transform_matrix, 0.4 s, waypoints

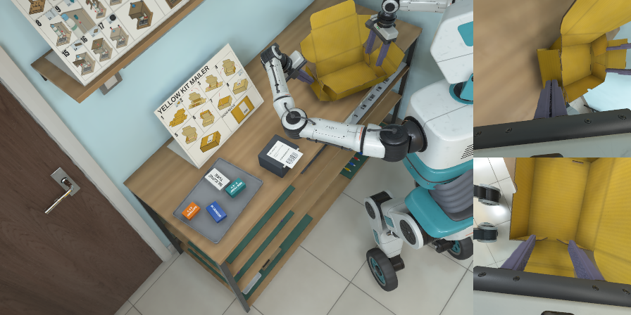R 566 -18 89, 1 15 -99, 100 2 1, 73. L 559 275 103, 1 -59 -80, 1 -80 59, 1. Base. Camera -531 778 1400, 56 -6 -83, -34 -93 -15
right matrix: -0.018 1.000 0.010 0.566 0.989 0.017 0.147 -0.018 0.147 0.013 -0.989 0.089; gripper: 0.073
left matrix: 1.000 0.010 0.007 0.559 0.012 -0.804 -0.595 0.275 0.000 0.595 -0.804 0.103; gripper: 0.001
base: 0.000 0.000 0.000

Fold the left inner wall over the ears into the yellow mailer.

right matrix: -0.017 1.000 -0.009 0.566 0.990 0.018 0.136 -0.020 0.137 -0.006 -0.991 0.072; gripper: 0.041
left matrix: 1.000 0.008 0.011 0.561 0.013 -0.610 -0.793 0.230 0.000 0.793 -0.610 0.086; gripper: 0.073
